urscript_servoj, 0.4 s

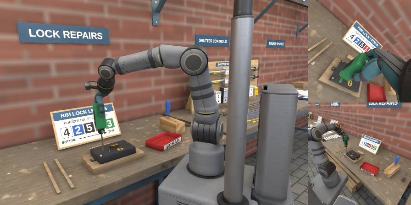R joints 89 -12 103 98 -18 55 60, 492 95 1135, 2 6 -100, 82 -57 -2, 36, tips 13 14 105, 19 62 106, 5 63 105. Torso joints 573. Base. Camera -126 743 1352, 47 -86 -20, -88 -47 -3
servoj([1.5454, -0.2025, 1.7901, 1.7135, -0.3065, 0.9593, 1.0432])
rq_move(141)
set_thumb([0.013, 0.014, 0.105])
set_index([0.019, 0.062, 0.106])
set_middle([0.005, 0.063, 0.105])
set_torso([0.573])
set_base([0.000, 0.000, 0.0000])

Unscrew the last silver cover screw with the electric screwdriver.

servoj([1.4239, 0.0414, 1.7497, 1.7475, -0.5891, 1.0324, 1.1562])
rq_move(189)
set_thumb([0.015, 0.048, 0.094])
set_index([0.018, 0.045, 0.101])
set_middle([0.005, 0.046, 0.099])
set_base([0.000, 0.000, 0.0001])
